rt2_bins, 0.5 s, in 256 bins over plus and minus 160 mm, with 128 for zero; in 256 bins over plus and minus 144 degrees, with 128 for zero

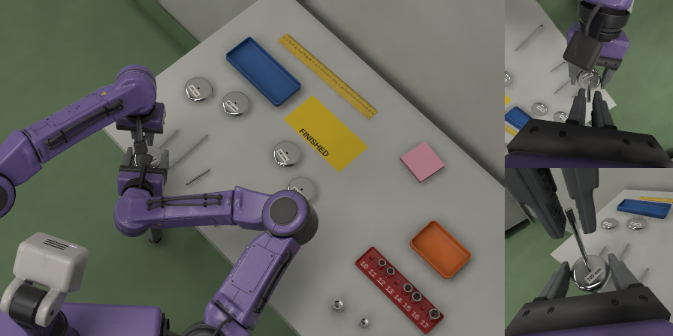R 529 -90 939, 87 -2 -50, -3 -100 0, 70. L 530 -90 1033, 0 0 -100, 6 100 0, 16. Camera -253 -291 2643, 41 -2 -91, 4 -100 4

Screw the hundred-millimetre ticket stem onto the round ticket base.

0 128 128 128 128 128 128 93 128 128 128 128 128 178 255
